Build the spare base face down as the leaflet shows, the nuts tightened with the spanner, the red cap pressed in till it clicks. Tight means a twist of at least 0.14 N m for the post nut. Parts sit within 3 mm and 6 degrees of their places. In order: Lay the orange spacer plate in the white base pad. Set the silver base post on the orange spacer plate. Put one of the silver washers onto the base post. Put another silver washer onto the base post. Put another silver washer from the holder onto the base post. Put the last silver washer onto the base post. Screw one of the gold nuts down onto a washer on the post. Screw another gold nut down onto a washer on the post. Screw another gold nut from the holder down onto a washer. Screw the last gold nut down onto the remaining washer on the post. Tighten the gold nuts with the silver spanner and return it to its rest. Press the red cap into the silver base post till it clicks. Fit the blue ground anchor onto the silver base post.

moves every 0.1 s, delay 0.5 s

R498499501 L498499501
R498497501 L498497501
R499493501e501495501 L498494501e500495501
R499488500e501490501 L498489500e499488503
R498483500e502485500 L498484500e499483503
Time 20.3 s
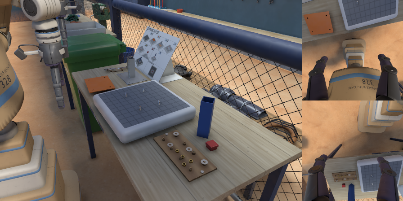C529 R435575398500600500467500594126t500426646i500574647e392507362 L410560487500600500534500406126t500575646i500426647e349505506

R498479501e502482501 L498480501e499480502
R498476501e501479502 L498475501e499479501
R499472501e499477505 L498471501e499479499
R499474501e500478503 L499474501e500480499
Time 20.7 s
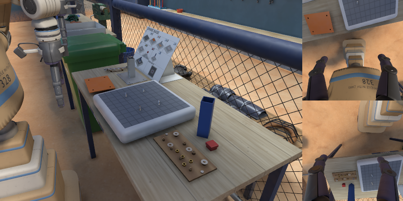C529 R435573398500600500467500594126t500426646i500574647e392505363 L410557487499600500533501406126t500575646i500426647e348502506

R498478501e501480501 L499479501e501480500
R499479500e502480500 L499480501e501480501
R499478500e502480501 L498478501e501480500
R498477501e501480501 L498478501e501480500
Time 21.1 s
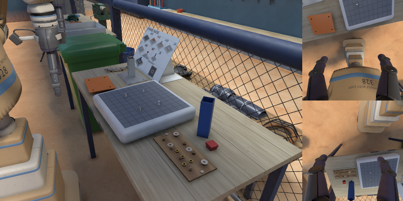C529 R435562398500600500467500594126t500426646i500574647e392495363 L410547487499600500534501406126t500575646i500426647e347492507

R498477501e501479501 L498477501e501480500
R498479501e502480501 L498479501e501480500
R498479501e502481501 L498480501e502481500
R499477501e502480501 L499478500e501481499
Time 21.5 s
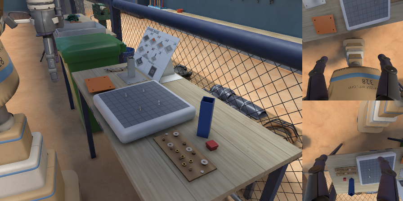C529 R435554398500600500467500594126t500426646i500574647e392489364 L410539487499600500533501406126t500575646i500426647e346485507

R499478501e502480501 L499479500e502481500
R498479501e501480501 L498479501e501481500
R498478501e501480501 L498478502e501480500
R498478500e502480501 L498479501e501481500
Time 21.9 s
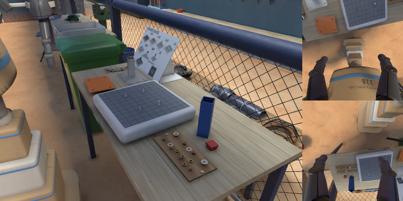C529 R435545398500600500467500594126t500426646i500574647e392480364 L410530487499600500533501406126t500575646i500426647e346476507

R498480500e502481500 L498480501e502481500
R499478501e501480501 L498478501e502480500
R499478501e502480501 L498478501e502480500
R498478501e502480501 L498478501e502480500
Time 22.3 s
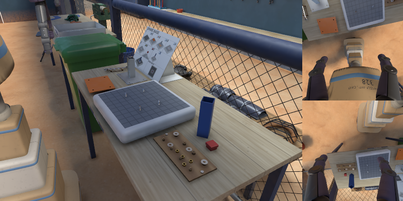C529 R435536399500600500467500594126t500426646i500574647e392471364 L410521487499600500534501406126t500575646i500426647e346467507

R498479501e502480501 L498479501e502480500
R498481501e503481500 L498482501e502480501
R498485501e504484498 L499486500e502482502
R498490501e503490499 L499490501e502489501
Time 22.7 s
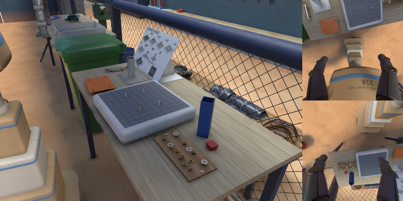C529 R435527398500600500467500594126t500426646i500574647e392462364 L410512487499600500534500406126t500575646i500426647e346458508

hold
hold
hold
hold
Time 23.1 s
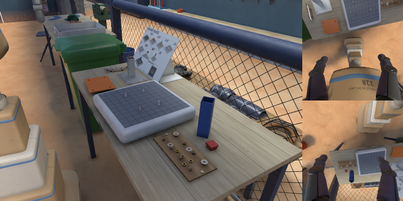C529 R435518398500600500467500594126t500426646i500574647e393451363 L410503487499600500533501406126t500575646i500426647e346446508

hold
B502500498
B506500494
B513500487
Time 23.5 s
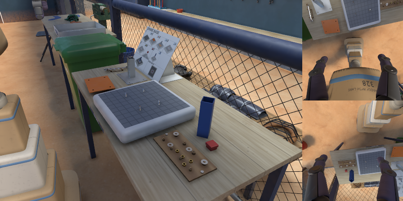C529 R435518398500600500467500594126t500426646i500574647e393450363 L410502487499600500533500406126t500575646i500426647e346445508

B521499480
B527499474
B531499469
B536498465
B540498461
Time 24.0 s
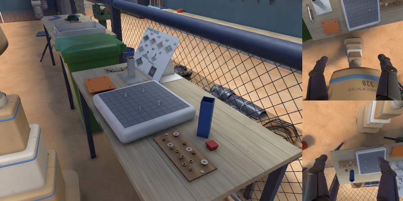C529 R435517398500600500468500595126t500426646i500574647e393450363 L411502487500600500533500406126t500575646i500426647e347446509

B542498459
B543498458
B542498459
B541498460
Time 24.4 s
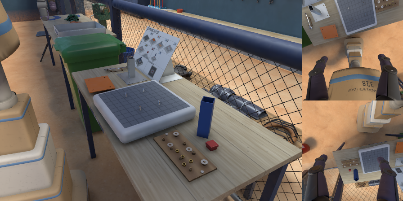C529 R443518393500600500476500597126t500426646i500574647e399450361 L427502483499600500524500403126t500575646i500426647e368446511

B538498463
R498498501 B533499468
B529499472
B522499478
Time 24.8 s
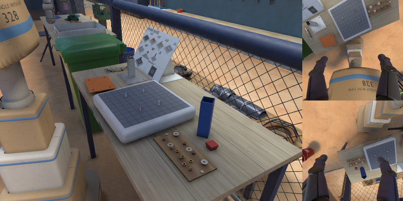C529 R451518385500600500487500599126t500426646i500574647e403450359 L445502477499600500514500401126t500575646i500426647e386446511

B516499484
B509500492
hold
hold
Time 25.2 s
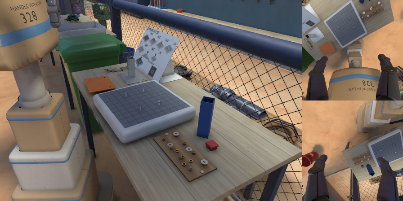C529 R459518376500600500498500600126t500426646i500574647e407450355 L463502468499600501502501400126t500575646i500426647e408445509

L498499502
hold
hold
hold
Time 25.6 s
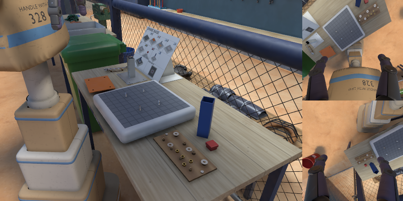C529 R462518372500600500503500600126t500426646i500574647e409450354 L470502463500600501497501400126t500575646i500426647e417445507

hold
hold
hold
Lt500504498i500496498
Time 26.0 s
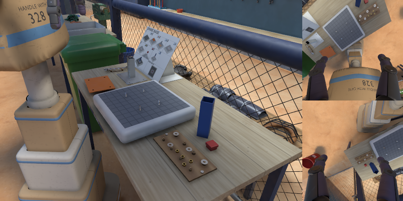C529 R461517372500600500503500600126t500426646i500574647e409450354 L470502464500600500497500400126t500575646i500426647e418445507

Lt500513492i500487493
Lt500522486i500478487
Lt500522483i500476484
Lt500515487
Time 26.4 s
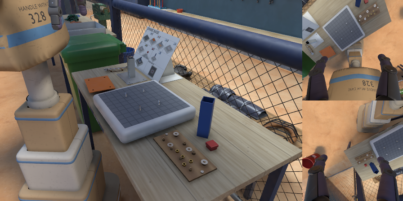C529 R461518372500600500503500600126t500426646i500574647e410450354 L470502463500600500497500400126t500575646i500426647e418445507

hold
Li500496497
hold
hold
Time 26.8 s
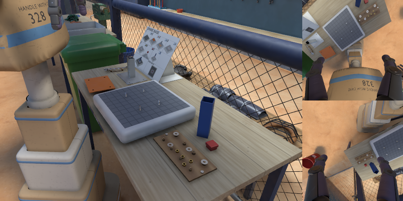C529 R461517372500600500503500600126t500426646i500574647e410450354 L470502463500600500497500400126t500587639i500415641e418445507

L500501502499499500500
L505505503497498501500
L512512506494496502500
L520520509491493503500
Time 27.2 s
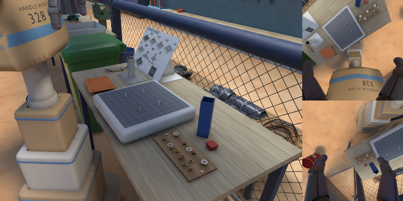C529 R461517372500600500503500600126t500426646i500574647e410450354 L470502463500600500497500400126t500601626i500398629e418445507

L525528512488489504500
L529537516486486505500
L531548521484482506500
L531559526484478507500
L528572532485473509500
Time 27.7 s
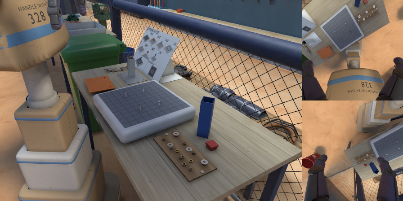C529 R461517372500600500503500600126t500426646i500574647e410450354 L473505464498600496501496400126t500601626i500398629e421446510

L521583538487470510500e539551558
L510592545490467510500e531560562
L496599553494465510500e519565562
L481603559498463511500e506569562
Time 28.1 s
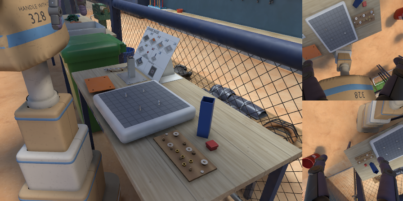C529 R462517372500600500503500600126t500426646i500574647e409450354 L488525471493596472526474407126t500601626i500398629e440455530

L465599562501463511500e493570558
L451592563505464511500e481565552
L438584566509466511500e471558547
L428572566512468510500e462548543
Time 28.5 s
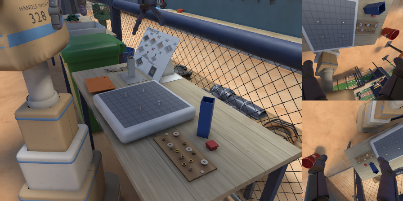C529 R462517372500600500503500600126t500426646i500574647e409450354 L495557485495589454563467430126t500601626i500398629e451472549

L423556563514471510500e456538538
L423541558515475509500e456528530
L424529555516478508500e457518525
L431517547515482507500e462510519
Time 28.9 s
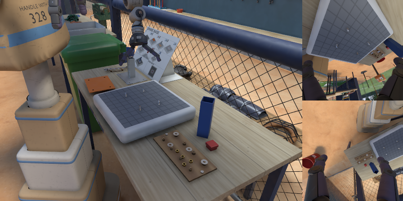C529 R461517373500600500503500600126t500426646i500574647e409450354 L482601511505589455595481475126t500601626i500398629e449502575

L442508538513486506500e468505514
L454503530511490504500e476502509
L466500522509493503500e484500506
L481498512505496502500e492500502
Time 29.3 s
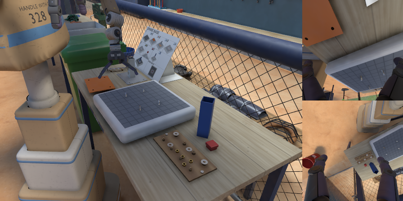C529 R461517373500600500503500600126t500426646i500574647e409450354 L449627539507597475599497517126t500601626i500398629e429519592

L493498504e498500500
Le500500500
L499499499
hold
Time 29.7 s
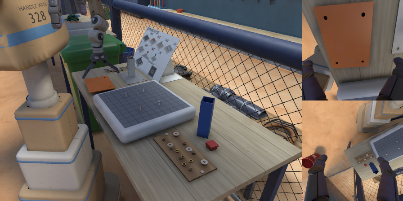C529 R461517373500600500503500600126t500426646i500574647e410450354 L423632557502600495592500539126t500601626i500398629e414522599

hold
hold
L499498499
hold
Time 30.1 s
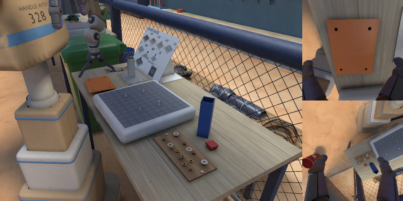C529 R462517373500600500503500600126t500426646i500574647e410450354 L418632560500600500591500542126t500601626i500398629e411521600

L499498499
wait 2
Lt500495504i500506503
hold
Lt500495504i500505503
Lt500499501
Lt500494504i500510506
Lt500498502i500502501
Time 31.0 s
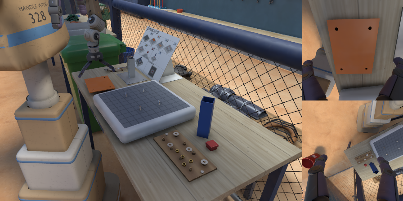C529 R461517373500600500503500600126t500426646i500574647e410450354 L418632560500600500591500542126t500601627i500399630e411521600

Lt500493504i500512507
Lt500501500i500497498
hold
hold
hold
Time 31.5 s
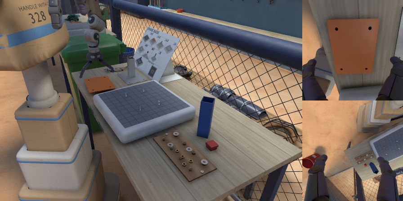C529 R461517373500600500503500600126t500426646i500574647e410450354 L418632560500600500591500542126t500596631i500406634e411521600

L500509499501501500500e504509497
L502519499501502500500e508516494
L502522499e507517494
L501522499500501500500e505517494
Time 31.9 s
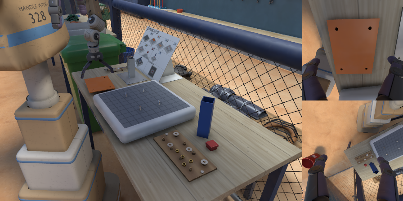C529 R461517373500600500503500600126t500426646i500574647e410450354 L418632560500600500591500542126t500593633i500409636e411521600

L499520499
L499516499
L499508500
hold
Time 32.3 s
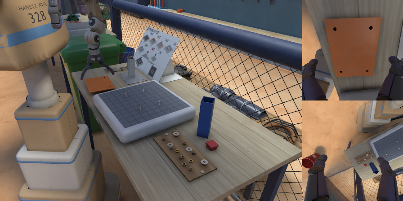C529 R461517373500600500503500600126t500426646i500574647e410450354 L419638560500600501592500540126t500594633i500407634e413527598

hold
Lt500494505i500506504
Lt500488509i500512508
Lt500488509
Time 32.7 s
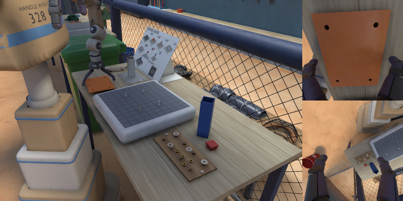C529 R461517373500600500503500600126t500426646i500574647e410450354 L419645560500600500592500540126t500594633i500407634e415531596

Lt500498501i500503502
Lt500495502i500510504
Lt500489504i500519507
Lt500483507i500527509
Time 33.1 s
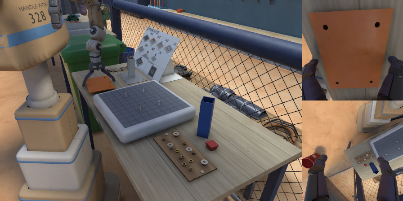C529 R461517373500600500503500600126t500426646i500574647e410450354 L419646560500600500592500540126t500591635i500409636e415532596

hold
hold
hold
hold
L499489500
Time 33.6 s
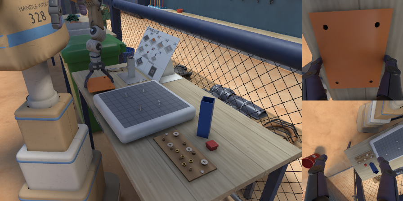C529 R461517373500600500503500600126t500426646i500574647e410450354 L419646560500600500592500540126t500582641i500419642e415532596

L500478499
L502473496
L506473491
L516475482500499500500
L524478473500498500500
L528481469
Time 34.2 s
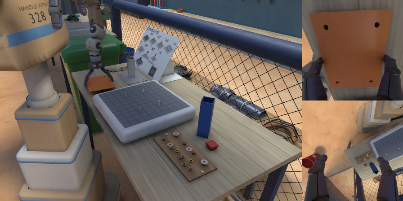C529 R461517373500600500503500600126t500426646i500574647e410450354 L419643560500600500592500540126t500582641i500420642e414531597

L530482468500498500500
L530482468e544498471
L529482468501498501500
L529483467501498501500
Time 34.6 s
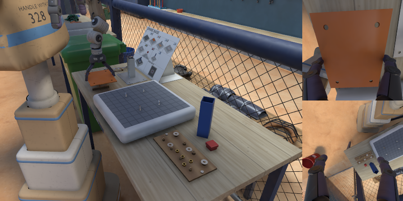C529 R461517373500600500503500600126t500426646i500574647e410450354 L426631553500600500591500541126t500582641i500420642e419527596

L530484466500498500500
L530486467500498500500
L531488467500498500500
L530492467500498499500
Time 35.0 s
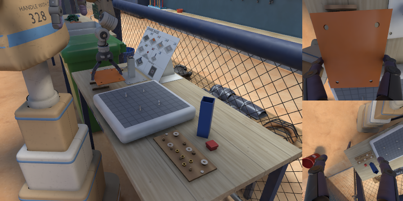C529 R462517373500600500503500600126t500426646i500574647e410450354 L438625541500600500590500543126t500582641i500420642e432527589

L531495466
L532498466499498500500
L532500466
L531501466500498499500
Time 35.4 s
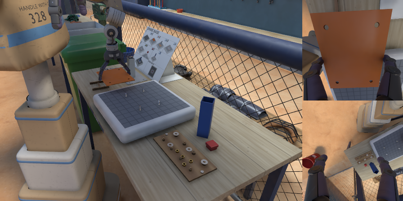C529 R461517372500600500503500600126t500426646i500574647e409450354 L454618525499600501589500546126t500582641i500420642e450524571

L532501466
L532502466500498499500
L530502468
L526505473499498499500
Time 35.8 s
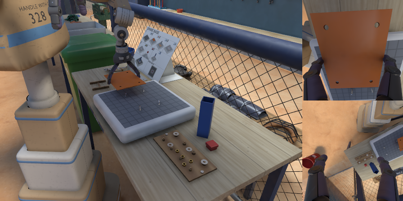C529 R461517372500600500503500600126t500426646i500574647e409450354 L468618510499600500587501549126t500582641i500420642e458525556

L521509479
L513513487
L504514496
L501509501
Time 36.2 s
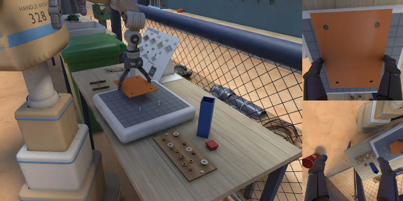C529 R461517372500600500503500600126t500426646i500574647e409450354 L481619497499600501586501551126t500582641i500420642e461525542

hold
hold
R499499501 L498498501500500499500
hold
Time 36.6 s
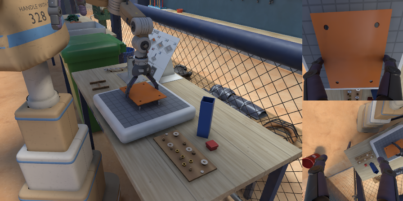C529 R461518372500600500503500600126t500426646i500574647e409450354 L489625488499600500586501552126t500582641i500420642e461529526

hold
L499499501
hold
hold
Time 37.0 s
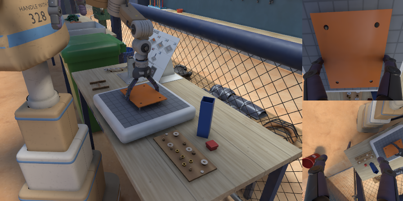C529 R461517372500600500503500600126t500426646i500574647e409450354 L489626489500600500586500552126t500582641i500420642e461529526

hold
hold
hold
hold
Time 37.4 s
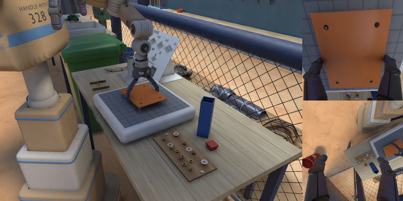C529 R462518372500600500503500600126t500426646i500574647e409450354 L489626488500600500586500552126t500582641i500420642e461529526

L496498499501500501500
L495499498
L496499499
hold
hold
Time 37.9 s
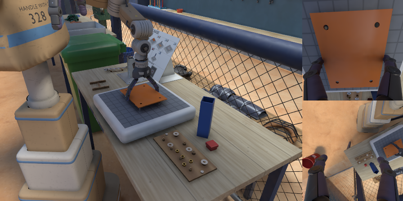C529 R462518372500600500503500600126t500426646i500574647e409450354 L489626488500600500586500552126t500582641i500420642e461529526

hold
hold
hold
L498498502
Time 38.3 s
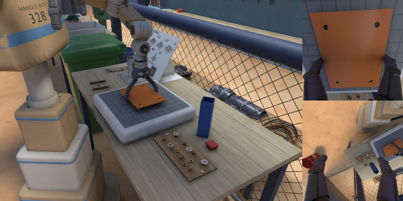C529 R462518372500600500503500600126t500426646i500574647e409450354 L488626487499600501586500552126t500582641i500420642e461530525

hold
hold
hold
L498500502501501500500
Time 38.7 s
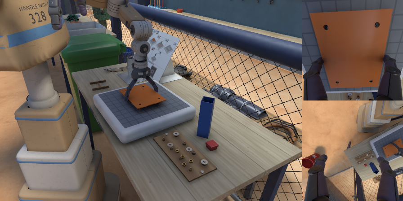C529 R462518372500600500503500600126t500426646i500574647e409450354 L488626488499600501586500552126t500582641i500420642e461530525

L499502501
L499503500
L499504501
L499504501
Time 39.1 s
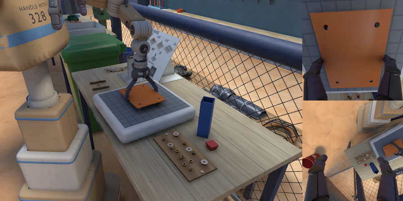C529 R462518372500600500503500600126t500426646i500574647e409450354 L488626488499600501586500552126t500582641i500420642e461530525

L499504501
L498504500
L498503500
hold
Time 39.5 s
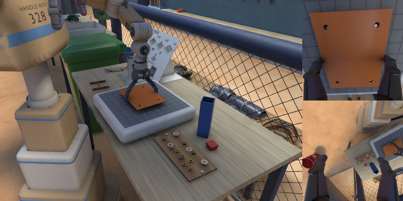C529 R462518372500600500503500600126t500426646i500574647e409450354 L488628488499600502586500551126t500582641i500420642e460531523

hold
L499498502
hold
Lt500491504i500512505
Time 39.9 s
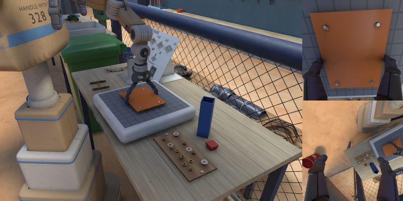C529 R462518372500600500503500600126t500426646i500574647e409450354 L488630487499600502586500551126t500582641i500420642e460532522

L499498501499501500500t500499500i500501500
Lt500502499i500498499
Lt500504497i500497497
Lt500504497i500497497
Lt500504497i500497498
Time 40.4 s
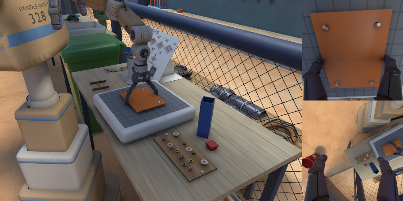C529 R462518372500600500503500600126t500426646i500574647e409450354 L488631488499600502586500551126t500582641i500420642e460532522

Lt500503498i500497499
L498494501i500497499
L498483501
L499475502i500498499
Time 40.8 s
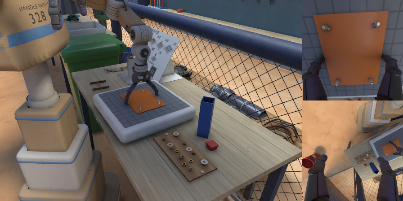C529 R462518372500600500503500600126t500426646i500574647e409450354 L488631488499600501586500550126t500585639i500417640e460532522

L499474502
L498479501
L498488501
hold
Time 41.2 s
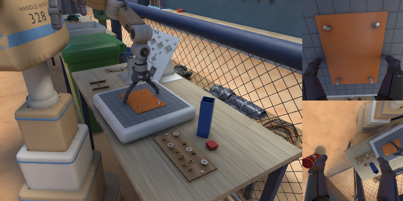C529 R462518372500600500503500600126t500426646i500574647e409450354 L488629487499600501586500550126t500589637i500414638e460532523

hold
hold
Lt500499501
Lt500496503i500503502
